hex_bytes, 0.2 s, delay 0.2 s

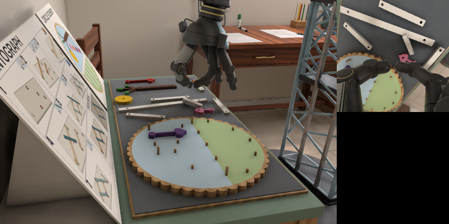R 71 276 769, -20 98 -6, 80 19 57, 7, tips 0 -17 158, 30 124 157, 0 14 160, -30 124 157. Camera 1123, 1 42 91, 100 -2 0

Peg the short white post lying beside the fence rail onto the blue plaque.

82E8638396DC88466FF3E800800800800800800800800800800800800
